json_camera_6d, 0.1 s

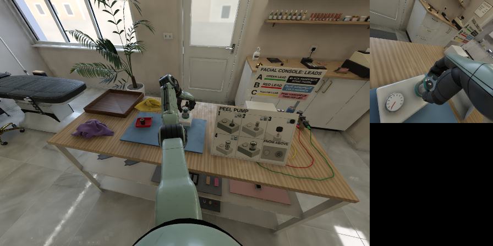R 5 -97 932, 0 75 67, 88 -31 35, 48, tips 20 22 149, 31 89 150, 8 89 150, -13 51 67. Camera 691, 0 -75 -66
{"arm": {"position": [0.005, -0.097, 0.932], "rotation": [-0.470, -0.588, 0.659, 0.883, -0.313, 0.350], "gripper": 0.048, "thumb": [0.020, 0.022, 0.149], "index": [0.031, 0.089, 0.150], "middle": [0.008, 0.089, 0.150], "ring": [-0.013, 0.051, 0.067]}}

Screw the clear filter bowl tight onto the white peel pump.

{"arm": {"position": [0.005, -0.096, 0.931], "rotation": [-0.456, -0.592, 0.664, 0.890, -0.302, 0.342], "gripper": 0.050, "thumb": [0.020, 0.021, 0.149], "index": [0.031, 0.090, 0.150], "middle": [0.008, 0.090, 0.150], "ring": [-0.013, 0.051, 0.067]}}
